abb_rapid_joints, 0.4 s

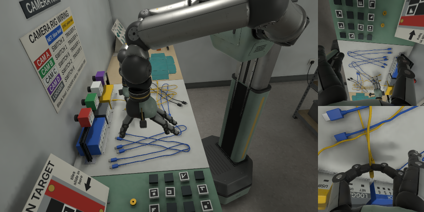R joints 82 34 -113 77 -53 2 35, 594 -212 68, 7 13 -99, -18 98 12, 0, tips 0 -10 129, 23 90 139, 0 7 131, -23 90 139. L joints 118 27 -131 73 -70 31 -67, 645 281 334, 1 0 -100, 94 -33 1, 126, tips 0 76 145, 23 -102 129, 0 -74 147, -23 -102 129. Torso joints 813. Base. Camera 748 715 791, -27 -74 -62, -92 38 -5
T_ROB_R: MoveAbsJ [81.9,33.7,-113.5,77.2,-52.8,1.8,34.8], vmax, fine, tool0;
T_ROB_R: g_MoveTo 0.0;
T_ROB_R: Set_thumb [0.0,-9.8,129.1];
T_ROB_R: Set_index [23.0,89.5,139.2];
T_ROB_R: Set_middle [0.0,6.8,131.0];
T_ROB_R: Set_ring [-23.0,89.5,139.1];
T_ROB_L: MoveAbsJ [117.6,27.3,-130.7,72.7,-70.5,30.8,-66.9], vmax, fine, tool0;
T_ROB_L: g_MoveTo 126.1;
T_ROB_L: Set_thumb [0.0,75.5,145.0];
T_ROB_L: Set_index [23.0,-102.2,129.2];
T_ROB_L: Set_middle [0.0,-74.1,146.5];
T_ROB_L: Set_ring [-23.0,-102.2,129.2];
Set_torso [813.1];
Set_base [0.0,0.0,0.0];

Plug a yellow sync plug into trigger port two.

T_ROB_R: MoveAbsJ [80.6,48.0,-111.0,78.9,-48.5,5.5,38.5], vmax, fine, tool0;
T_ROB_R: Set_thumb [0.0,-3.9,126.1];
T_ROB_R: Set_index [23.0,82.5,143.2];
T_ROB_R: Set_middle [0.0,-2.2,126.0];
T_ROB_R: Set_ring [-23.0,82.5,143.2];
T_ROB_L: MoveAbsJ [117.7,27.3,-130.7,72.7,-70.5,30.9,-67.0], vmax, fine, tool0;
T_ROB_L: Set_thumb [0.0,75.7,144.9];
T_ROB_L: Set_index [23.0,-101.9,129.9];
T_ROB_L: Set_ring [-23.0,-101.9,129.9];
Set_base [-0.1,0.0,0.0];
